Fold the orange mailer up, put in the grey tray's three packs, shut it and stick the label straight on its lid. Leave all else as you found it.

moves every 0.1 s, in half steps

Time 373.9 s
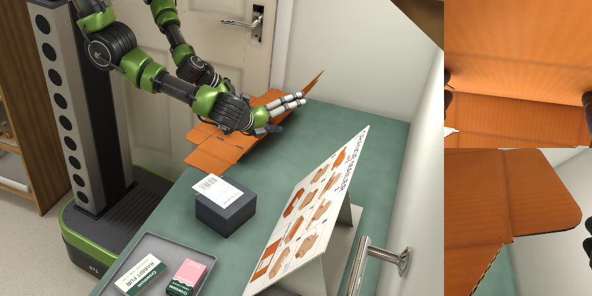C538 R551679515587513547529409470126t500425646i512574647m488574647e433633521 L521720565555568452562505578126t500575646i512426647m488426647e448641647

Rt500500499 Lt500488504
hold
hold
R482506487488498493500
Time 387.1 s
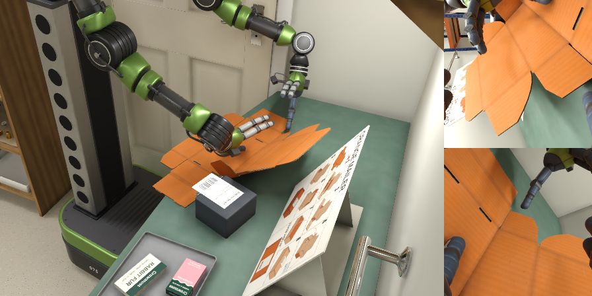C538 R529707526566532568552415489121t500435649i512574647m488574647e433633520 L556699550470531410518595526126t500575645i512426647m488426647e494632620

R500512504t500479491
Rt500478490
Rt500476489 L511502490
Rt500475488 L530508474
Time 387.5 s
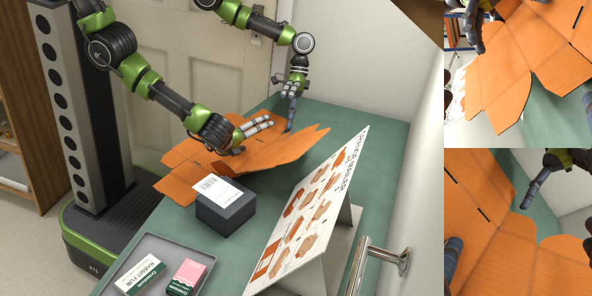C538 R529706526566532568552415489123t500433649i512574647m488574647e433633520 L557699549470531410518595526126t500575645i512426647m488426647e495632620

Rt500474487 L540514455
Rt500473486 L539518443
Rt500473486 L515514445
Rt500472485 L486508458498500501500
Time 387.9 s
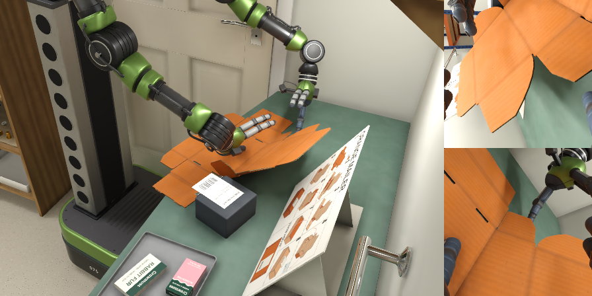C538 R529706526566532568552415489126t500431648i512574647m488574647e434632520 L563702540470530409518595526126t500575645i512426647m488426647e508623613

Rt500471484 L462500481496498502500
Rt500471483 L455490509490498503500
Rt500470483 L452482530487500504500
Rt500469482 L453478541480500505500
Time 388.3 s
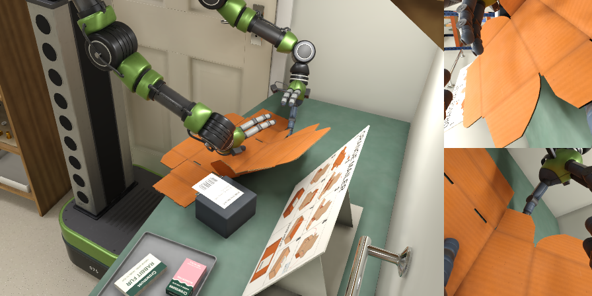C538 R530705526567531568551415488126t500429647i512574647m488574647e434632520 L555700541470525408516597521126t500575645i512426647m488426647e498629616

Rt500469482 L452476539477500507500
Rt500469481 L451472531478500509500
Rt500469480 L449470519479500508500
L445470503485500505500
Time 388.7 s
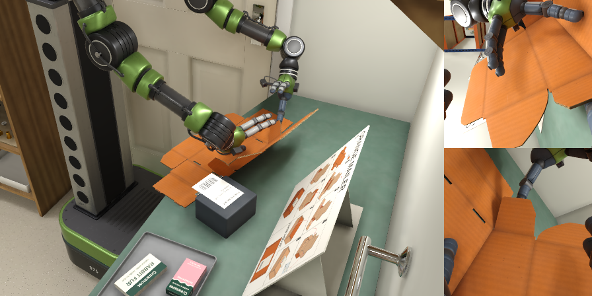C538 R530705526567531568551415488126t500428647i512574647m488574647e434632520 L546695546470512405512599508126t500576645i512426647m488426647e488635622

Rt500470481 L445476487t500499501
L446482473
L450490462
Rt500470481 L456500452t500498501
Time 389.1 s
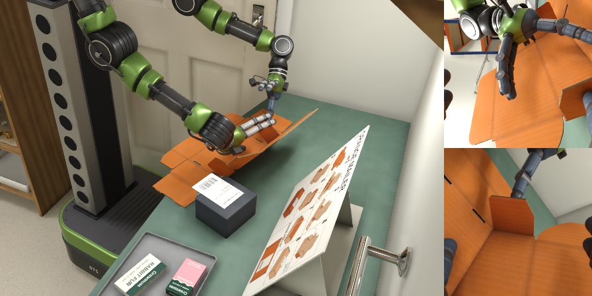C538 R530705526567531567551415488126t500428647i512574647m488574647e434632520 L537692542470509405512599506126t500576645i512426647m488426647e478638623

Rt500470481 L467510447t500498501
L476518443t500498501
Rt500469481 L485520452t500498501
L492512470498500501500
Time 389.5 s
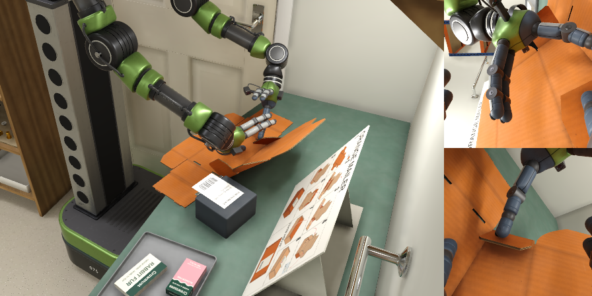C538 R530705526567531567551415488126t500428647i512574647m488574647e434632520 L533695533469509405511599506126t500574646i512426647m488426647e478638621

Rt500468480 Lt500499500
hold
Lt500500499
Lt500501499
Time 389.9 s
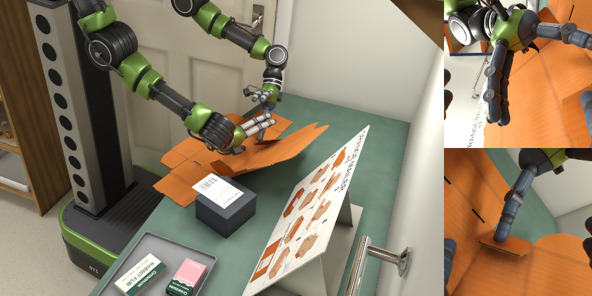C538 R530705526567531567551415488126t500427647i512574647m488574647e434632520 L533695532470508405511599505126t500573646i512426647m488426647e478638620

hold
L501502497
Rt500470480 L503502496t500502500
hold
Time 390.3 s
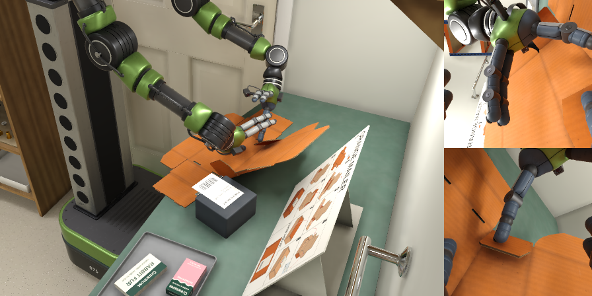C538 R530705526567531567551415488126t500428646i512574647m488574647e434632520 L533695532469508405511599505126t500574646i512426647m488426647e479638620

hold
Rt500469481 Lt500501499
hold
hold
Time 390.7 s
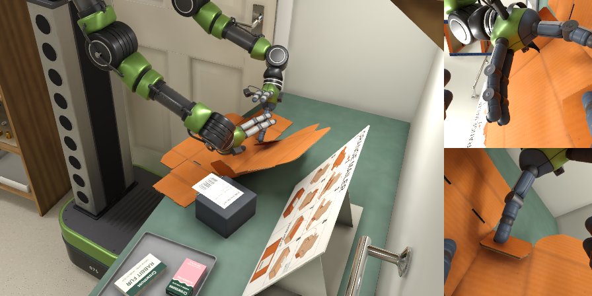C538 R530705526567531567551415488126t500427646i512574647m488574647e434632520 L534695532469508405511599505126t500575645i512426647m488426647e479638620

L508492516t500492500i500508500m500509500
L517486534t500488500i500512500m500512500
L526486547t500488500i500511500m500511500
L534492550t500489500i500510500m500511500
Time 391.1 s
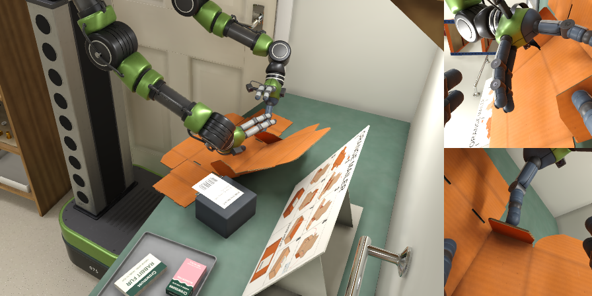C538 R530705526567531567551415488126t500427646i512574647m488574647e434632520 L536693537470509405511599505110t500564646i512437647m488437647e478638622

L540498549t500488500i500511500m500511500
L537502547501500502500t500488500i500511500m500511500
L503504543508494503500t500489500i500511500m500511500
L468502538515486504500t500489500i500511500m500511500
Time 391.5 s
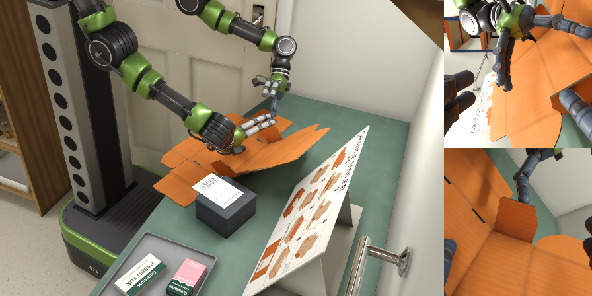C538 R530705526567531568551415488126t500427646i512574647m488574647e434632520 L541693545470509405510599506085t500551646i512449647m488449647e481638623

L439500535522478505500t500488500i500511500m500511500
L432500529527472505500t500488500i500511500m500511500
L432502525529468505500t500497500i500502500m500502500
L433504522529468505500t500489498i500509499m500509499
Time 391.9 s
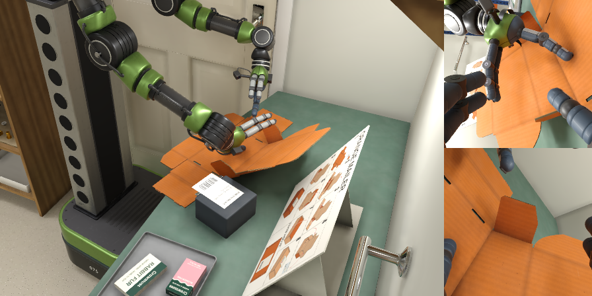C538 R530705526567531567551415488126t500427646i512574647m488574647e434632520 L529694551487526404504597525062t500539646i512460647m488460647e461642630

Rt500469480 L433506522530468507500t500499500i500501500m500501500
L434508519530468507500t500490499i500508499m500508499
L433512518530468507500t500502501i500501500m500501500
L430514517529468505500
